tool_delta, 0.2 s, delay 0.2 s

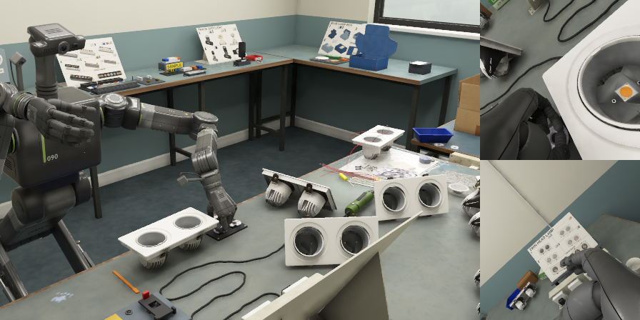R -338 331 1073, 95 21 22, 22 4 -98, 96, tips 15 -12 123, 21 106 124, 4 106 125, -13 107 122, -28 104 102. L -69 792 1375, -12 99 12, -68 -17 71, 0, tips 17 -37 106, 19 -51 107, 6 -44 67, -10 -41 60, -21 -40 54. Base. Camera 1572, 0 37 93, 100 -1 0

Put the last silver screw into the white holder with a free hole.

R500500500500500500500 L500499504t501496498i500502500m500500500r500500500l500500500 B500500500
